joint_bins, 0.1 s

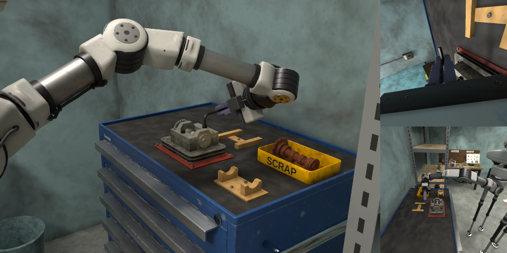R joints 6 117 129 66 97 111 142, 851 -139 1061, 27 85 -46, -10 -44 -89, 5. Torso joints 634. Base. Camera -36 -618 1357, 79 52 -32, 55 -84 -1

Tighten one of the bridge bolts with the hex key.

123 129 121 141 136 124 128 0 129 128 128 128
